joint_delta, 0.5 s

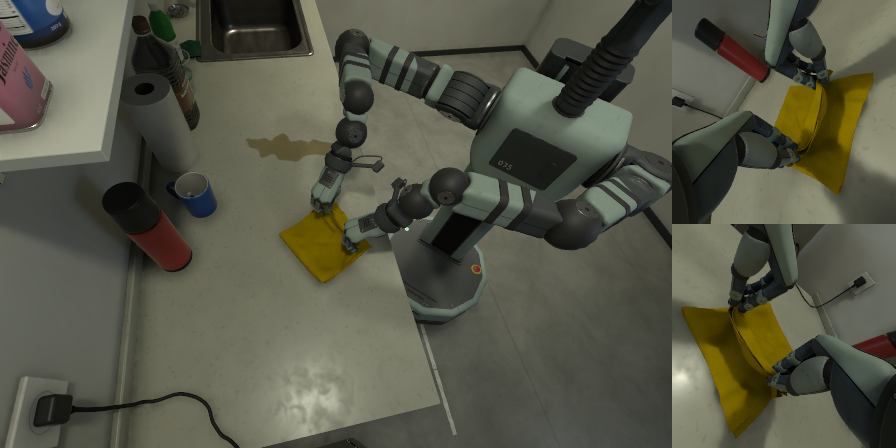R joints 140 85 53 126 66 15 -53, 445 -354 55, 5 0 -100, 100 2 5, 0, tips 13 30 106, 19 42 106, 3 42 107, -11 38 102. L joints 101 -20 91 60 60 11 -59, 480 -251 57, 3 -2 -100, -66 75 -3, 0, tips 12 -32 106, 18 -43 106, 3 -43 107, -10 -38 103. Torso joints 693. Camera 822 -136 755, -44 -22 -87, -55 83 7

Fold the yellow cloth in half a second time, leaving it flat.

R525463526396451482443501t501517494i498489496m501494497r500501500 L499546505503339556427500t502483494i499510496m502507497r500500500 T499
